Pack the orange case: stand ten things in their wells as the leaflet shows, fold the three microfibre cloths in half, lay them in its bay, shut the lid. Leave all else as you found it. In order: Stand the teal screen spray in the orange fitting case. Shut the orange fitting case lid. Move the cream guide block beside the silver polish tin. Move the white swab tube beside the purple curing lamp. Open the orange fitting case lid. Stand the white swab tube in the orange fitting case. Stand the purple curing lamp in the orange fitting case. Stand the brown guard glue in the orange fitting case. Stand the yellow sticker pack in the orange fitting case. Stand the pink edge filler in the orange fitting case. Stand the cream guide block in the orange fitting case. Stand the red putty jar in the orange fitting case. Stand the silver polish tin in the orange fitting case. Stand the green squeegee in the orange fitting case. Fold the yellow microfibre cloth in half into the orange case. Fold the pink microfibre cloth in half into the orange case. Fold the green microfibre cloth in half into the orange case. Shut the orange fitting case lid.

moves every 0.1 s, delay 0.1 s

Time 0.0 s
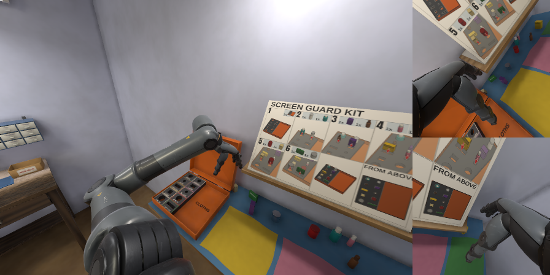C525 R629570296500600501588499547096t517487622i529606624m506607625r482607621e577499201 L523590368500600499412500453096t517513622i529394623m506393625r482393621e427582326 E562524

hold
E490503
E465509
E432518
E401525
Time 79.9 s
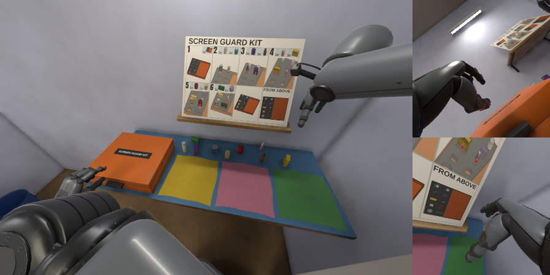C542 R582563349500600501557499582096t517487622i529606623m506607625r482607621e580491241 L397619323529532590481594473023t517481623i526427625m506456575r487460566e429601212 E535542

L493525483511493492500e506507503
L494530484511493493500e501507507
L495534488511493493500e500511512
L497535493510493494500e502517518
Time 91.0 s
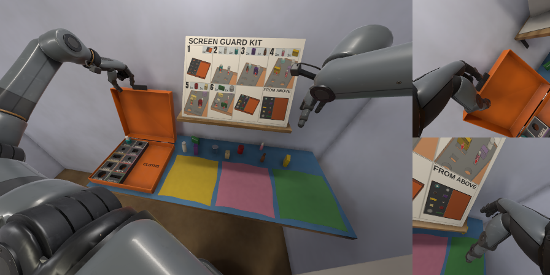C543 R583563349500600501557499582096t517487622i529606623m506607625r482607621e580491240 L410562399491595529447520418024t517482624i526426625m506456575r487460567e389558288 E535542

L503514489504511505500
L503515490503511505500
L504516490503511505500
L505517491504511505500
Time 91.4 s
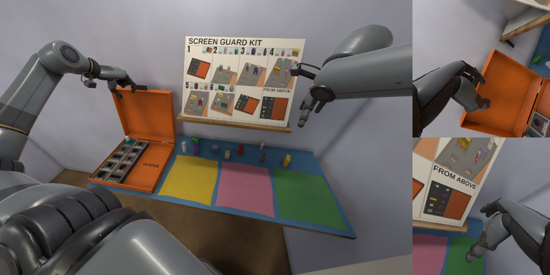C542 R582563349500600501557499582096t517487622i529606623m506607625r482607621e580491241 L411568394489593536432520429024t517482624i526426625m506456575r487460567e388565284 E535542

L505518491504511506500
L505519492504512506500
L506520492504512505500
L506520493504511505500
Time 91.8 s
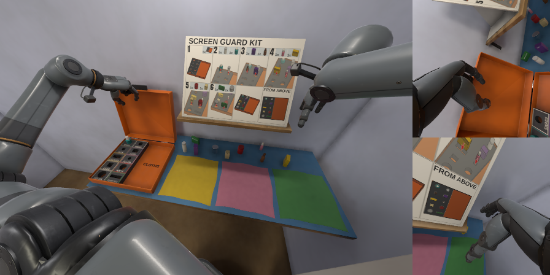C542 R582563349500600501557499582096t517487622i529606623m506607625r482607621e580491241 L414576391488589544419517444024t517482624i526426625m506456575r487460567e388572280 E535542

L507520494503511505500e500508492
L508519495503511505500e500506493
L508520495504511505500
L509520495505511504500
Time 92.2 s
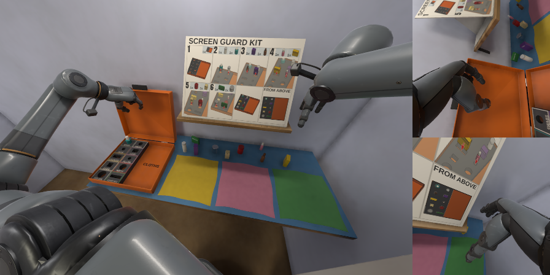C543 R582563349500600501557499582096t517487622i529606623m506607625r482607621e580491240 L417584389490585551410513459024t517482624i526426625m506456575r487460567e388576277 E535542

L511521495505510502500
L513523495505510501500
L516526494505510500500
L521528494505509500500
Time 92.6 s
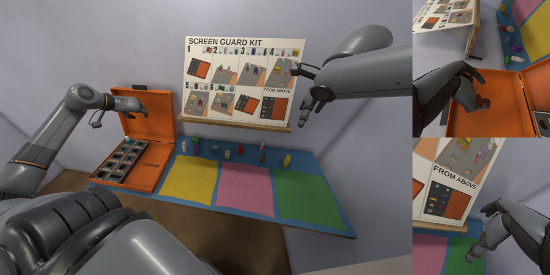C543 R582563349500600501557499582096t517487622i529606623m506607625r482607621e580491240 L423594387496581559404513475024t517482624i526426625m506456575r487460567e391584274 E535542

L523528494505509500500
L525529493505510500500
L526530493505510500500
L527529493505509500500
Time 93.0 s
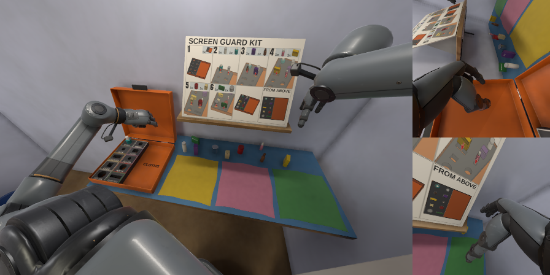C542 R582563349500600501557499582096t517487622i529606623m506607625r482607621e580491241 L433607384505576565402515491024t517482624i526426625m506456575r487460567e395593271 E535542

L527528494505509500500
L527527494505509500500
L527525494504509500500
L529522497503508499500
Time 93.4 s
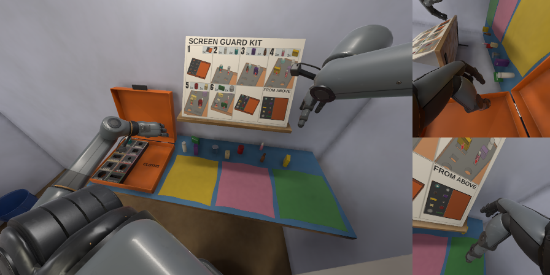C543 R582563349500600501557499582096t517487622i529606623m506607625r482607621e580491240 L446619382514570570401515505024t517482624i526426625m506456575r487460567e400601269 E535542

L532520500502506499500
L533518504502505500500
L532518507502505500500
L525520511501504500500
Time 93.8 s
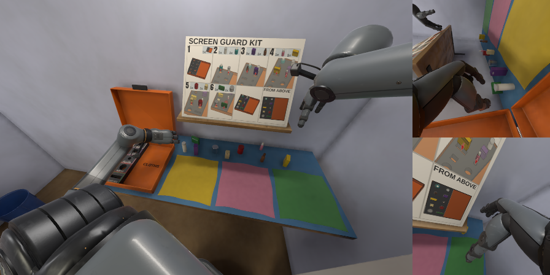C542 R582563349500600501557499582096t517487622i529606623m506607625r482607621e580491241 L460627383521568571402515515024t517482624i526426625m506456575r487460567e405606273 E535542

L517523515501503499500e517513516
L510524515e517512514
L506522513500501500500e514508511
L503517510
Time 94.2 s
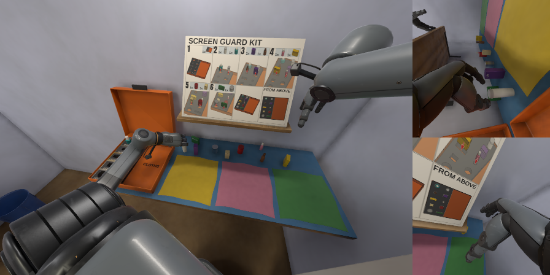C543 R582563349500600501557499582096t517487622i529606623m506607625r482607621e580491240 L467637389525567570403516519024t517482624i526426625m506456575r487460567e412610280 E535542

L502513506
L501507502
hold
L500500500
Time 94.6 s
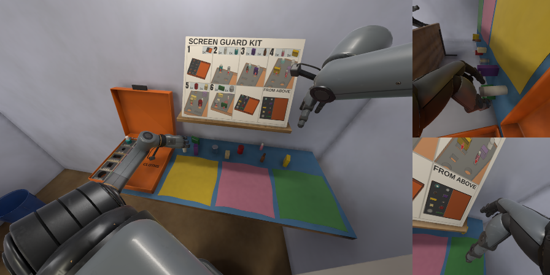C543 R582563349500600501557499582096t517487622i529606623m506607625r482607621e580491240 L468642391525567570403515519024t517482624i526426625m506456575r487460567e414611281 E535542

hold
Lt500498500
Lt500494500i500504500
hold
Lt500495500i500504500
Lt500496500i500504500
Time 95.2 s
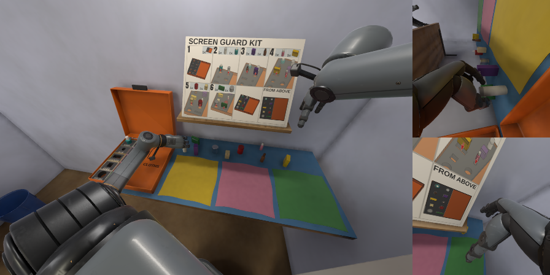C543 R582563349500600501557499582096t517487622i529606623m506607625r482607621e580491241 L468642391525567570403515519017t517477624i526430625m506456575r487460567e414611281 E535542

Lt500496500i500504500
Lt500496500i500504500
Lt500496500i500504500
Lt500496500i500504500
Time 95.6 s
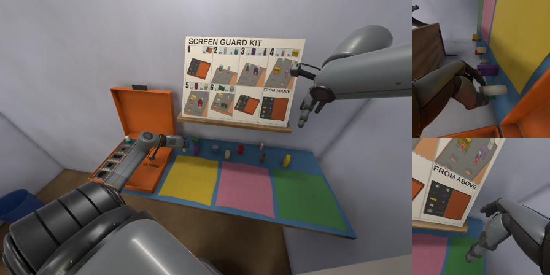C543 R582563349500600501557499582096t517487622i529606623m506607625r482607621e580491241 L468642391525567570403515519011t517472624i525434625m506456575r487460567e414611281 E535542

Lt500499500i500501500
Lt501496499i500504499m500500499r500500499
Lt501493498i499507498m500500497r500500497
hold
Lt500492498i499509498m500500497r500500497
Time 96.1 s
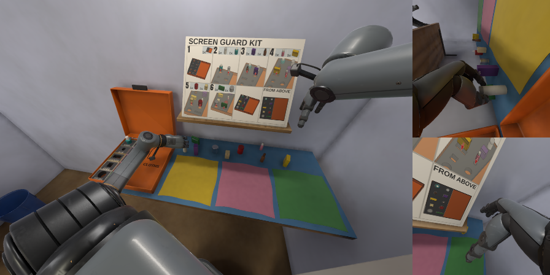C543 R582563349500600501557499582096t517487622i529606623m506607625r482607621e580491241 L468642391525567570403515519008t517471624i525435625m506456573r487460565e414611281 E535542

Lt501492498m500500497r500500497
Lm500500497r500500497
Lm500500497r500500497
hold
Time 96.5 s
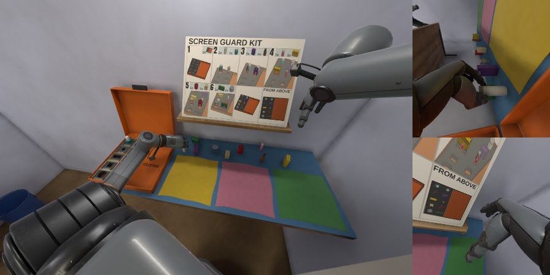C543 R582563349500600501557499582096t517487622i529606623m506607625r482607621e580491241 L468642391525567570403515519008t516470623i525436625m506456569r487460562e414611281 E535542

L499496498m500500497r500500497
L498490496
L496484493
L493481491500499500500m500500497r500499498
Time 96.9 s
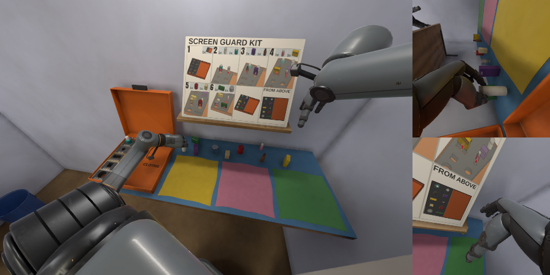C543 R582563349500600501557499582096t517487622i529606623m506607625r482607621e580491240 L467639390524567570403515519008t516470623i525436625m506456566r487460558e413611280 E535542

L487481489500498500500
L479480489500497500500
L473482491500497500500m500499499r500498499
L469487493500497500500
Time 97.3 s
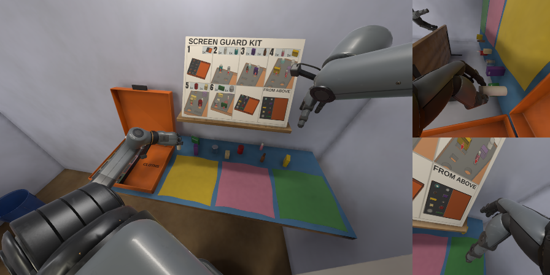C542 R582563349500600501557499582096t517487622i529606623m506607625r482607621e580491241 L458630385521567571402515515008t516470623i525436625m506456564r487458557e406606274 E535542

L468492497500496500500
L469496501500494500500
L469498504500493500500e499500494
L469499505500493500500
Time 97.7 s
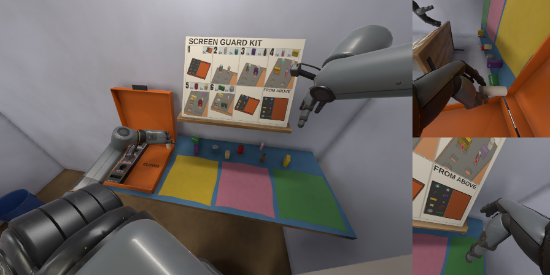C542 R582563349500600501557499582096t517487622i529606623m506607625r482607621e580491241 L444627385516567573401515507008t516470623i525436625m506455563r486457556e404605270 E535542

L469500505500494500500
L468500505500494500500
L467499505500493500500
L468499505500493500500t503493498
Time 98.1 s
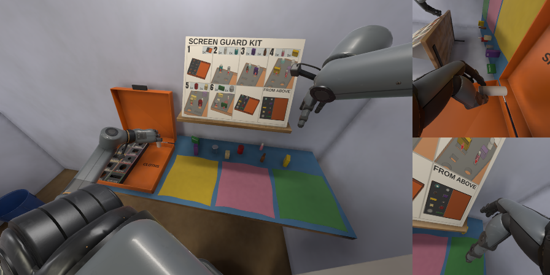C543 R582563349500600501557499582096t517487622i529606623m506607625r482607621e580491241 L432627387510567574401515499008t516470623i525436625m506455563r486457556e403604269 E535542

L468499506500493500500
L469500506500493500500
L469501508500493499500
L469502511499492498500
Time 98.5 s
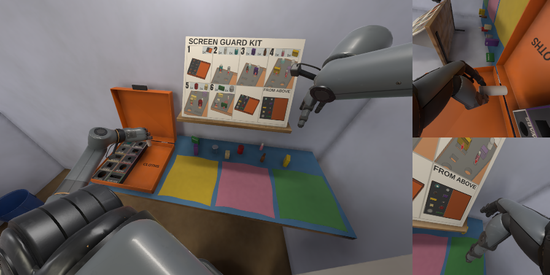C542 R582563349500600501557499582096t517487622i529606623m506607625r482607621e580491241 L417627390502567574402516489009t517471623i525436625m506455563r486457556e401602269 E535542

L470504514499492498500
L472506516499492498500
L477507514500493498500
L482507511500495499500
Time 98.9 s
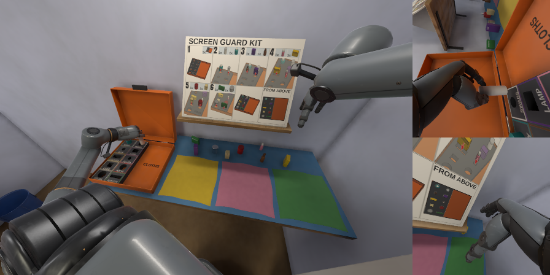C543 R582563349500600501557499582096t517487622i529606623m506607625r482607621e580491240 L403630397496568573405520476009t517471623i525436625m506455563r486457556e402602275 E535542

L487508507
L492508504
L496506502500500500500
hold
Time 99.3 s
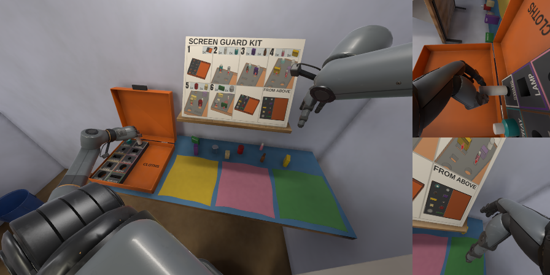C543 R582563349500600501557499582096t517487622i529606623m506607625r482607621e580491240 L399633399495568573405520475009t517471623i525436625m506455563r486457556e403602279 E535542

hold
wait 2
L499501500501500500500
hold
L500501500502500501500e504506499
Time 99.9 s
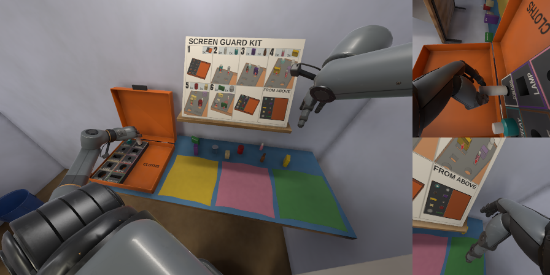C542 R582563349500600501557499582096t517487622i529606623m506607625r482607621e580491241 L398634399495568573405520475009t517471623i525436625m506455563r486457556e403602279 E535542

L501501500
L501502500
hold
L500502500
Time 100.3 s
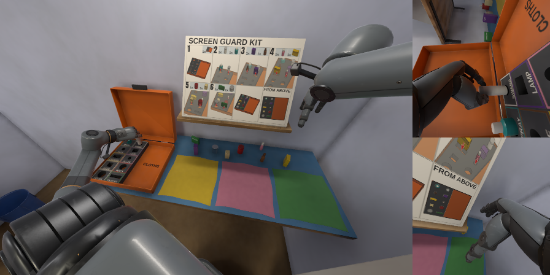C543 R582563349500600501557499582096t517487622i529606623m506607625r482607621e580491240 L398634399494566575405520475009t517471623i525436625m506455563r486457556e404603279 E535542

L500503500
L500505500
L500507500
L500508499
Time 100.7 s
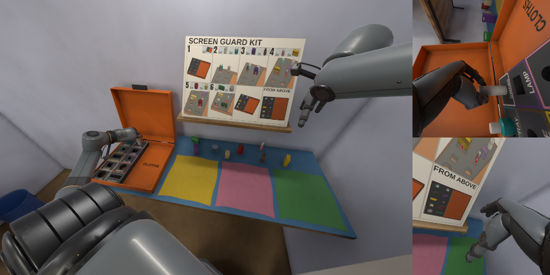C543 R582563349500600501557499582096t517487622i529606623m506607625r482607621e580491240 L398636399494566575405520475009t517471623i525436625m506455563r486457556e405604279 E535542

L500508499
L500508500t500493499i499509497
L500507500
L500505500
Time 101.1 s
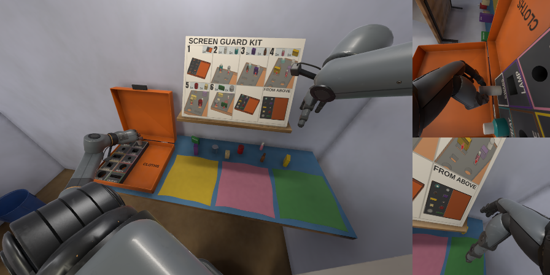C542 R582563349500600501557499582096t517487622i529606623m506607625r482607621e580491240 L398639399494566575405520475009t516471623i525436625m506455563r486457556e406605279 E535542

L500504499t502491498
hold
hold
hold
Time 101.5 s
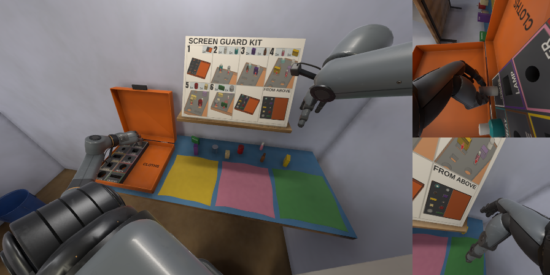C543 R582563349500600501557499582096t517487622i529606623m506607625r482607621e580491240 L398641399494566575405520475009t516471624i525437625m506455563r486457556e406605279 E535542

Lt501496499i500504499
Lt499500500i500501500
Lt500501500i500499500
Lt500502500i500498500
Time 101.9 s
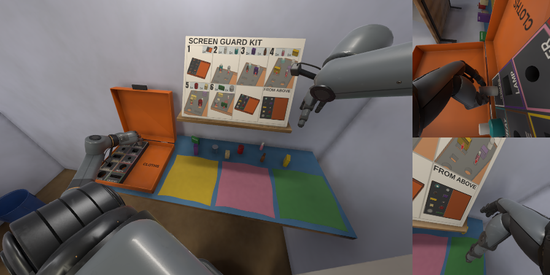C543 R582563349500600501557499582096t517487622i529606623m506607625r482607621e580491240 L398641399494566575405520475010t516472624i525436625m506455563r486457556e406605279 E535542

Lt500502500i500498500
Lt500503500i500497500
Lt501508500i501492500m500501504r500501504
Lt501512500i501488500m500500506r500503506
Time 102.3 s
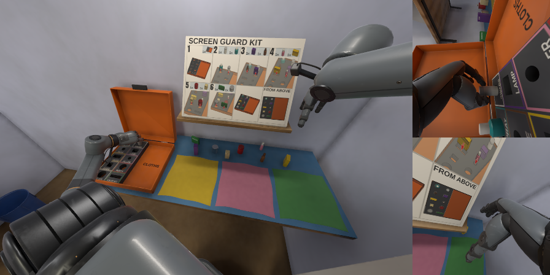C543 R582563349500600501557499582096t517487622i529606623m506607625r482607621e580491240 L398640399494566575405520475016t516476624i525432625m506455564r486457557e406605279 E535542

Lt501510500m500500506r500502507
Lm500500506r500501506
Lt500502500m500500505r500500505
Lm500501505
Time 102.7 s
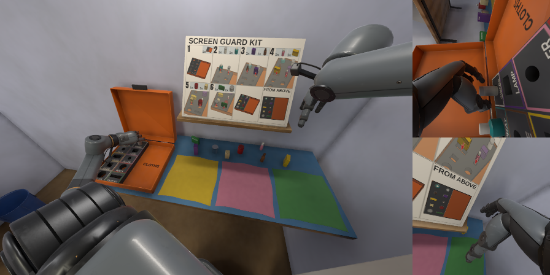C543 R582563349500600501557499582096t517487622i529606623m506607625r482607621e580491240 L398640399494566575405520475030t517486624i526422625m506456572r487460565e406605279 E535542

hold
hold
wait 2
L500498499
L500495498
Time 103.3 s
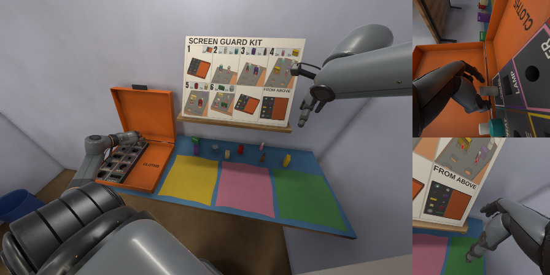C543 R582563349500600501557499582096t517487622i529606623m506607625r482607621e580491240 L398640399494566575405520475030t517486624i526422625m506457575r487460567e406605279 E535542

L500491495
L500487492
L500485489
L501486488
